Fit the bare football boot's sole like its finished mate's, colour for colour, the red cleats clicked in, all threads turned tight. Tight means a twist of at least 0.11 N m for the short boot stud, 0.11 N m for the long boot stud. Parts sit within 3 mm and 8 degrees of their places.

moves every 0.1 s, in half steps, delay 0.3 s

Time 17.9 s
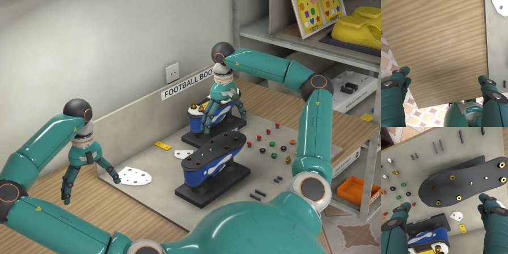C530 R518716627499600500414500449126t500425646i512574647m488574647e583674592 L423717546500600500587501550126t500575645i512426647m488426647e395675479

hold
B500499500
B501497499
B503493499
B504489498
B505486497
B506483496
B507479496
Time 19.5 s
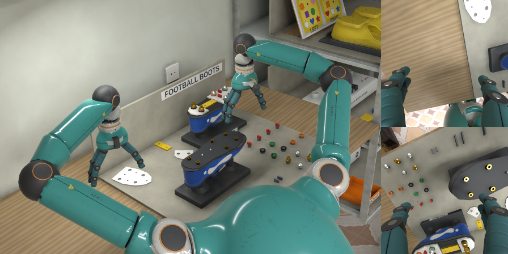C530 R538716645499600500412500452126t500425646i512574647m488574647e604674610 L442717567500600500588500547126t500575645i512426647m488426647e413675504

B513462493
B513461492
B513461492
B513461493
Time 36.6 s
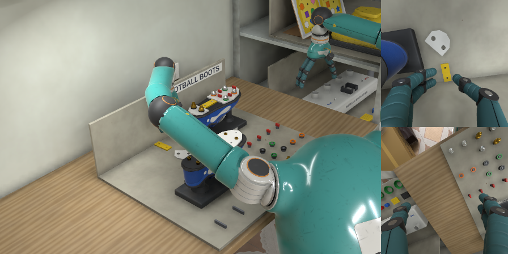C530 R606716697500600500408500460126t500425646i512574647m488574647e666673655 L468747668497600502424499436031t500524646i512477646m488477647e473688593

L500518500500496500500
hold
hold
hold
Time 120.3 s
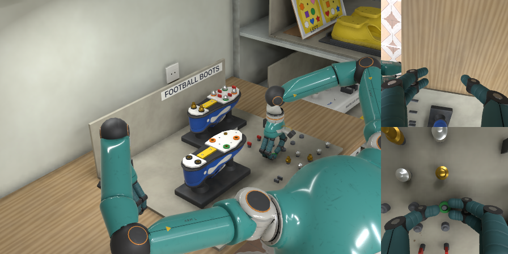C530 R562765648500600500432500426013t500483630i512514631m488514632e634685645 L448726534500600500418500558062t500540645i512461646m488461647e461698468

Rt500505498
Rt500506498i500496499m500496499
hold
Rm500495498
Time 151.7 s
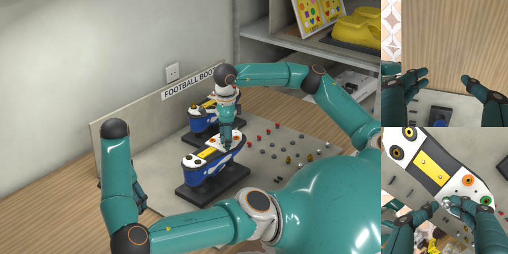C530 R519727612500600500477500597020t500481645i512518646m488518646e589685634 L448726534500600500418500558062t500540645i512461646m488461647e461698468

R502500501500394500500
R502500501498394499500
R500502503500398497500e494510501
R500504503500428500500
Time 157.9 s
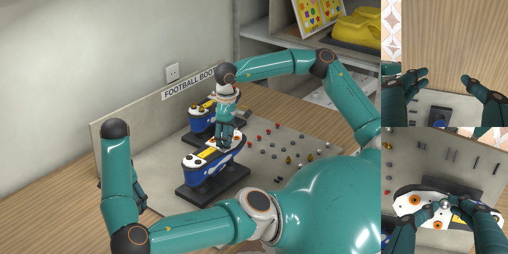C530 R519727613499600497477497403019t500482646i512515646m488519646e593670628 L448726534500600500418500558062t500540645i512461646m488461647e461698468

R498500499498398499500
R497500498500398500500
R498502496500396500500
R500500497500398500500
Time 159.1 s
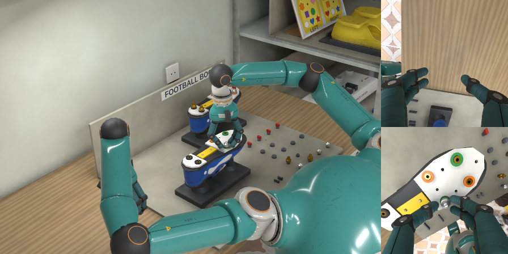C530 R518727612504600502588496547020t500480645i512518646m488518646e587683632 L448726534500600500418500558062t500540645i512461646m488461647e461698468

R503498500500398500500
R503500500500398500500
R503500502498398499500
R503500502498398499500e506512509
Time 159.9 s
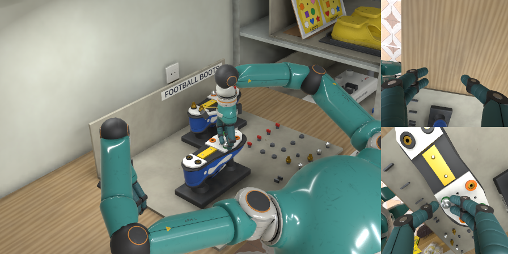C530 R519727612498600504456496590020t500480645i512518646m488518646e590685635 L448726534500600500418500558062t500540645i512461646m488461647e461698468

R502500501500462500500
R503500500501484498500
hold
R500500500500500500500
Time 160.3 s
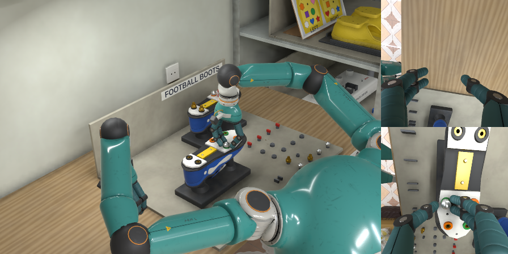C530 R520727613496600502417495555020t500480645i512518646m488518646e591686636 L448726534500600500418500558062t500540645i512461646m488461647e461698468

hold
hold
R499500502t500505500i500496500m500496500
R499500502500502500500
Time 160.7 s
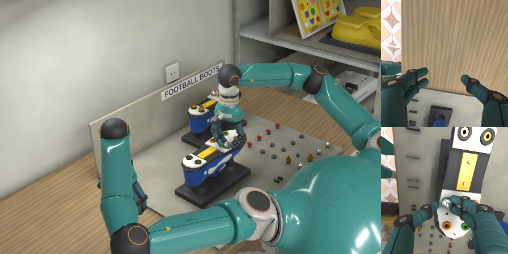C530 R520727613496600502415496553020t500480645i512518646m488518646e591686636 L448726534500600500418500558062t500540645i512461646m488461647e461698468

R499500502t500505500i500496500m500496500
Rt500505500i500501500m500496500
R500500500500502500500t500505500i500501500m500496500
Rt500500499m500496500
Rt500505498i500495499m500497499
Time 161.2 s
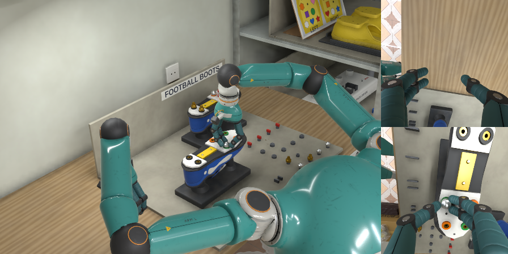C530 R520727613496600502416496554013t500485645i512515647m488515646e591686636 L448726534500600500418500558062t500540645i512461646m488461647e461698468

R500500500500502500500t500513494i500489496m500492496
R500500500t500520490i500485494m500486493
R500500500500508500500i500487495m500487494
R498500499500542500500t500514493i500490496m500491496
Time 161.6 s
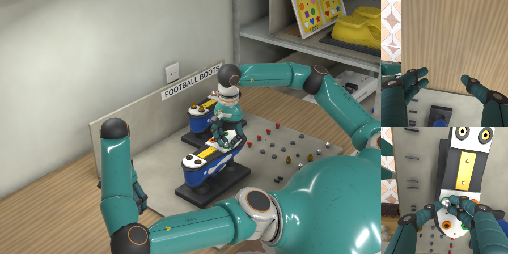C530 R520727613496600503416496555011t500486646i512516646m488513647e591686636 L448726534500600500418500558062t500540645i512461646m488461647e461698468

R497498498500580500500t500513494
R497498498500596500500
R497498498502600501500t500515493i500489496e497478488
R496498499502600501500t500517492i500487495m500489495
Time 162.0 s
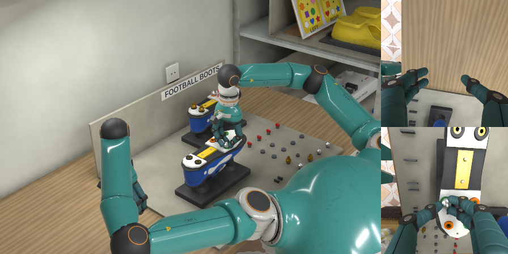C530 R520728613497600503430496572007t500488645i512514646m488511646e590685635 L448726534500600500418500558062t500540645i512461646m488461647e461698468

R496498499502602501500t500514494i500490497m500491497
R496498499499600502500t500516493i500488496m500490496
R494498501499600502500t500514494i500489496m500491496e497480488
R496500502500600500500t500514493m500490495
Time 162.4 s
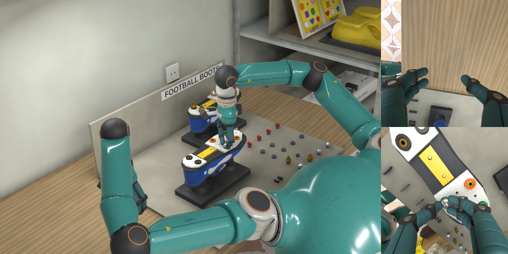C530 R519728612500600505498495600007t500488645i512514646m488511646e589681632 L448726534500600500418500558062t500540645i512461646m488461647e461698468

R496500502502600501500t500516492i500487495m500488495
R498498503502602501500t500515493i500488495m500490496
R498498503500602500500t500514493
R498498503500600500500t500513494i500489496m500491496e501482488
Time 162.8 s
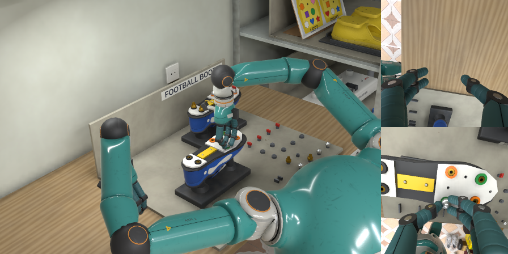C530 R518728612503600503567496575007t500488645i512514646m488511646e589678630 L448726534500600500418500558062t500540645i512461646m488461647e461698468

R499498502500600500500
R500498503500600500500
R500498503500596500500
R500498500500570500500
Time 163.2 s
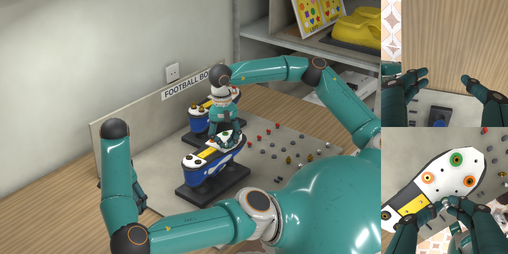C530 R518728613504600501598496518007t500488645i512514646m488511646e589675628 L448726534500600500418500558062t500540645i512461646m488461647e461698468

R501498498500540500500
R501498498500518500500t500514493i500488495m500490496
Rt500516492i500487494m500489495
Rt500518491i500485494m500487495
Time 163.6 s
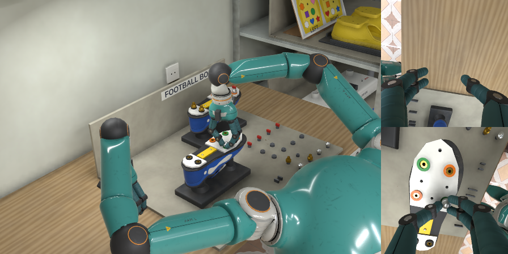C530 R518728613504600498587495451007t500488645i512514646m488511646e590673627 L448726534500600500418500558062t500540645i512461646m488461647e461698468

Rt500519490m500487494
hold
hold
hold
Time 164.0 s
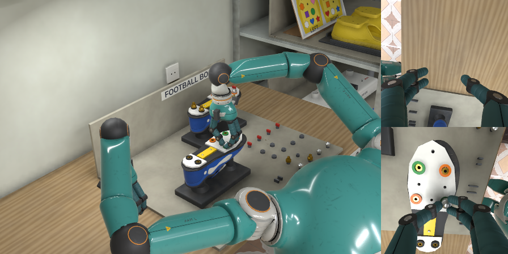C530 R518728613504600497584495446007t500488645i512514646m488511645e590672627 L448726534500600500418500558062t500540645i512461646m488461647e461698468

R500498497500532500500e503486492
R498496499500560500500
R498496499500554500500
R500496497500536500500i500484493m500488495
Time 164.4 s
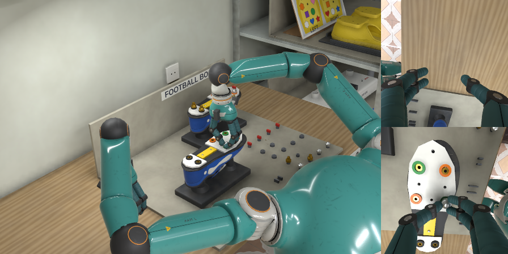C530 R518728613504600497584495447007t500488645i512514646m488510645e590672627 L448726534500600500418500558062t500540645i512461646m488461647e461698468

R500496497502518501500
hold
hold
R498496499500530500500
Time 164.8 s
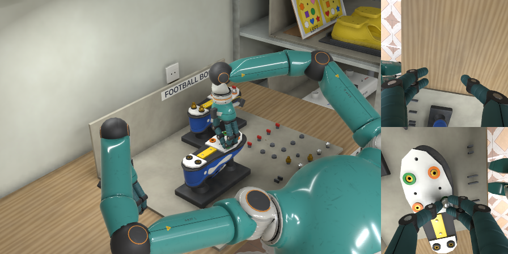C530 R518728614503600496559495419007t500488645i512514646m488510645e591670626 L448726535500600500418500558062t500540645i512461646m488461647e461698468

R498494499500558500500
R498494499499554502500
R497494498499536502500
R497494498500520500500
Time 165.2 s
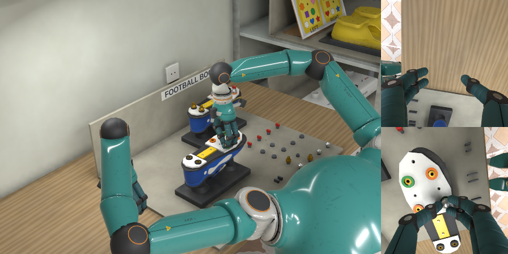C530 R518728614503600496545496411006t500488645i512514646m488510645e591668625 L448726534500600500418500558062t500540645i512461646m488461647e461698468

hold
Rm500490496
hold
hold
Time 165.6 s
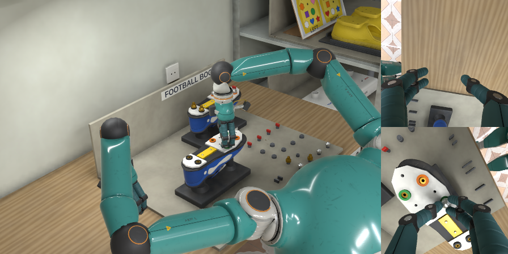C530 R518728614502600496523495403006t500488645i512514646m488509645e592668625 L448726534500600500418500558062t500540645i512461646m488461647e461698468

R497492498500530503500
R498492499500558503500e507496500
R498492499502554501500e504498501
R498492499500536500500
R497492498500518500500
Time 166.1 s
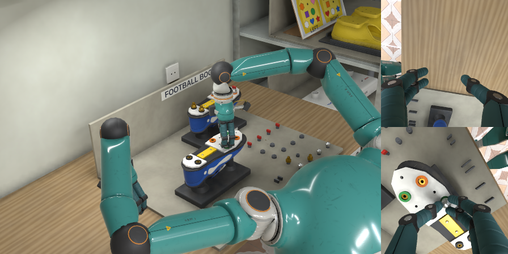C530 R518727614501600496508495400006t500488645i512514646m488509645e593667625 L448726534500600500418500558062t500540645i512461646m488461647e461698468

hold
R497492498500502503500
hold
hold
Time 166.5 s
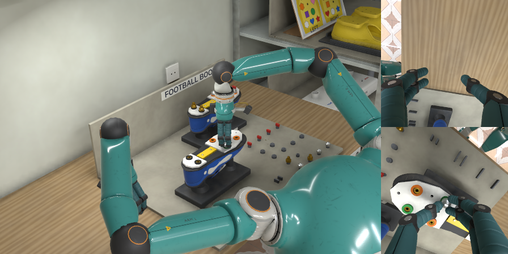C530 R518728614500600496486496401006t500488645i512514646m488508645e593667625 L448726534500600500418500558062t500540645i512461646m488461647e461698468

R497490500500530500500e500504503
R497490500500558500500e503500502
R498490499502554501500i500483492m500492496e506494499
R497490500500538503500e504498501
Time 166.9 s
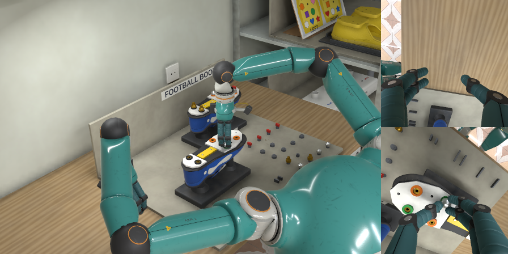C530 R518728614500600496485495401006t500488645i512514646m488508645e593667625 L448726534500600500418500558062t500540645i512461646m488461647e461698468

R497490500500520503500e501506506
Re501506506
hold
R496494499500500500500t500519491i500482492m500495499
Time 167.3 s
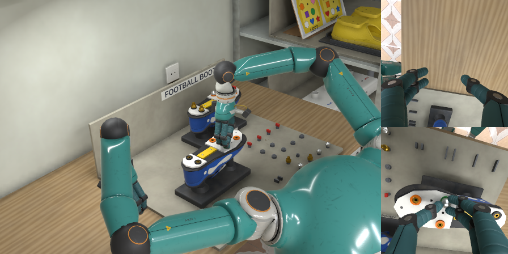C530 R519727614498600496450496413006t500488645i512514646m488508645e594668626 L448726534500600500418500558062t500540645i512461646m488461647e461698468

Rt500512494i500486494m500495498
Rt500513493
Rt500511495i500488496
R497502498500498500500t500504499i500496499m500499500
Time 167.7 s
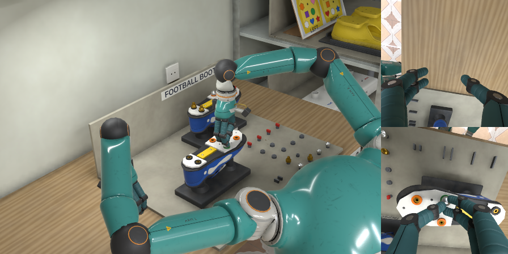C530 R519726615498600496449496414000t500494642i512513646m488503643e594668627 L448726534500600500418500558062t500540645i512461646m488461647e461698468

R497502498500494500500t500499500i500501500m500502501
R496502499500486500500t500498500i500503500m500503501
R497504498500474500500t500497499i500504499m500504500
R498506496500442500500t500496500i500505500m500505500
R498506496500410500500t500492501m500509501
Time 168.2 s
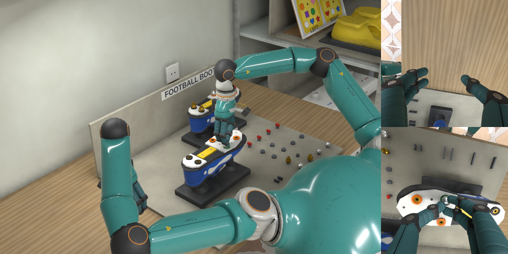C530 R518726615498600496452496412000t500493643i512513646m488504643e594668627 L448726534500600500418500558062t500540645i512461646m488461647e461698468

R500506497500396500500t500490503i500501501m500510503
R501504498500394500500t500489503i500500501m500508503
R500504500500392500500t500493502m500505502
R500504500500398500500t500499500m500503501
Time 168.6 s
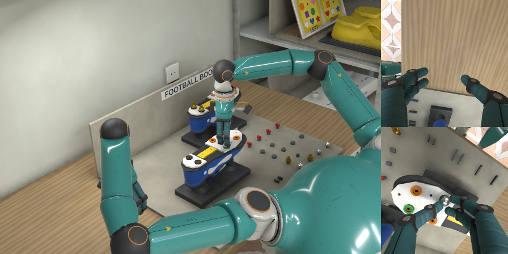C530 R518726614500600496490496401008t500488643i512518646m488509643e592671628 L448726534500600500418500558062t500540645i512461646m488461647e461698468

R500502500500428500500
R500500500501460498500t500502500
R500500500501484498500m500501500
hold
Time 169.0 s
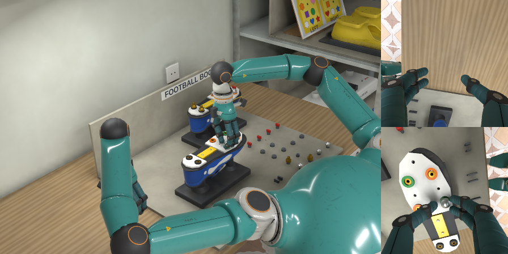C530 R518727613502600496563496423022t500478646i512518647m488517646e590677630 L448726534500600500418500558062t500540645i512461646m488461647e461698468

hold
Rt500504500i500496500m500496500
R499500502t500505500i500495500
R499500502500502500500t500505500i500495500m500495500
Rt500505500i500499500m500495500
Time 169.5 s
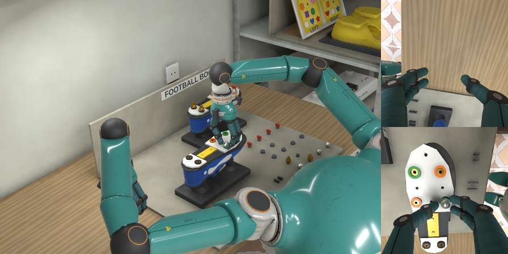C530 R518727613504600498576496436021t500480646i512518647m488518646e589678630 L448726534500600500418500558062t500540645i512461646m488461647e461698468

Rt500505500m500495500
R500500500500502500500t500504498i500495498m500497499
Rt500511495i500489496m500492496
Rt500515493i500486495m500488495
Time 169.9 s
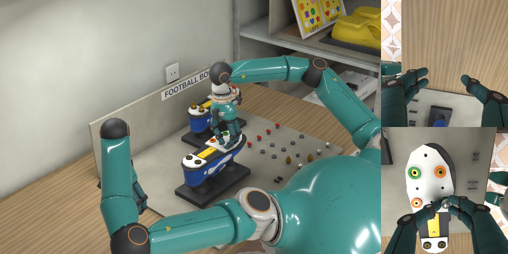C530 R518727614504600498576496435011t500486646i512515647m488514647e589678630 L448726534500600500418500558062t500540645i512461646m488461647e461698468

R500500500499502502500t500514493m500489495
R500500500499506502500t500514493
R500500500500526500500m500489496
R500500500500546500500
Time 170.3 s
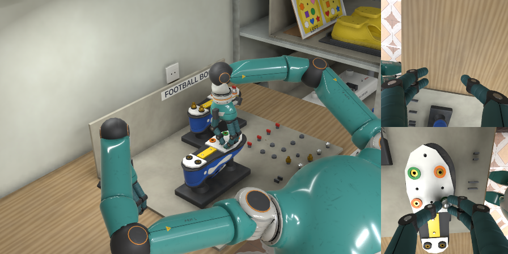C530 R518727614503600497575496434008t500487645i512513647m488512646e589678630 L448726534500600500418500558062t500540645i512461646m488461647e461698468

R500500500500556500500e505484494
R498500499500556500500
R498500499500544500500
R497500500500530500500t500515493i500487495m500489495
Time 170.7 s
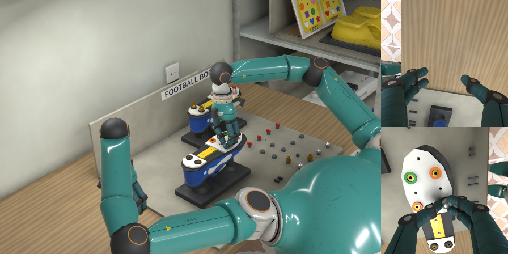C530 R518727614502600496557496418008t500488645i512513646m488512646e590676630 L448726534500600500418500558062t500540645i512461646m488461647e461698468

R497500500500516500500t500517492i500485494m500487495
Rt500519491i500484494m500486494
Rt500520490i500483493m500485494
hold
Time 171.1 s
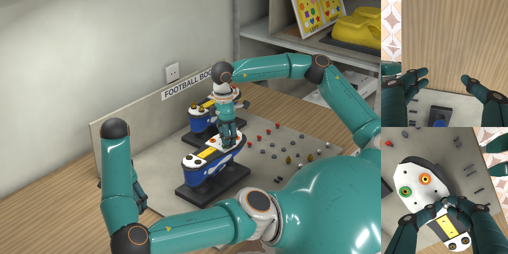C530 R518727614502600496532495405007t500488645i512513646m488512646e591674629 L448726534500600500418500558062t500540645i512461646m488461647e461698468

Rt500519490
hold
Rt500515493i500487495m500489495
Rt500505498i500495499m500496499
R497500498502494501500t500499500i500501500m500501500
R498500499502488501500t500498500i500502500m500502500
R498500499500484500500t500497500i500503500m500503500
R501500498500484500500t500497500i500504500m500504500
R503500500500488500500t500492500i500508500m500509500
